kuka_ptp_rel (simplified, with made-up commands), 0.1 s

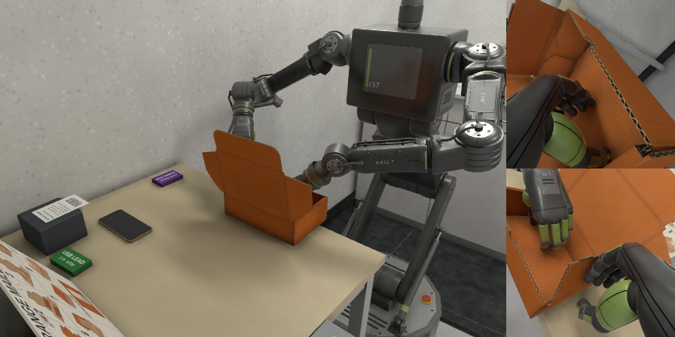R joints 23 55 -23 115 66 -59 -5, 473 -229 910, 15 12 -98, 76 62 19, 25, tips 16 31 122, 20 69 124, 4 74 124, -12 78 122, -27 80 109. L joints 69 20 -91 83 73 -37 -32, 512 -55 819, 33 -3 -94, 0 100 -3, 59, tips 15 -10 125, 21 -83 125, 4 -84 126, -12 -85 122, -27 -86 109. Torso joints 416. Base. Camera 1205 486 1402, -65 -61 -44, -68 73 -2

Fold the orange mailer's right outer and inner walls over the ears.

R: PTP_REL {A1 2.41, A2 -1.14, A3 -1.40, A4 -2.64, A5 3.28, A6 -1.88, A7 -4.90}
R: GRIP(45.9)
L: GRIP(58.5)
L: SET_index({index_x -0.4, index_y -1.2, index_z -0.3})
